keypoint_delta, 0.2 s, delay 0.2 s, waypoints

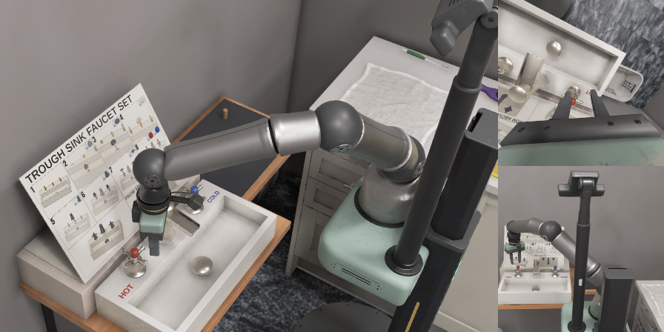R -121 1155 958, 1 100 0, -3 0 -100, 36. Camera 1382, 5 69 72, 100 -7 0

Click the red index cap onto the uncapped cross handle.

R505498496500500502500501502
